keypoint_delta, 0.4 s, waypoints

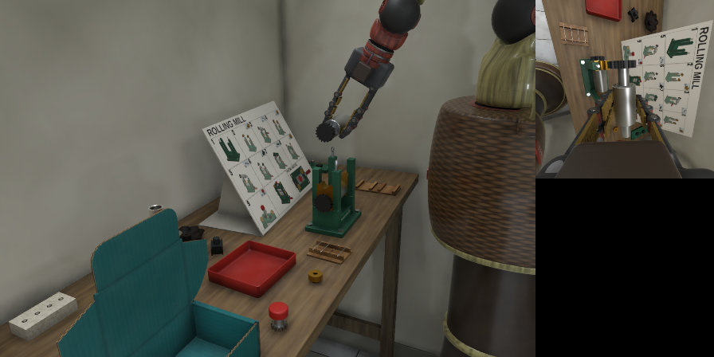R 161 227 1034, -42 87 25, -76 -49 43, 41. Camera 490, -2 33 94, 100 5 0

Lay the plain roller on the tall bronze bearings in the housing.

R490537482490495501507506491
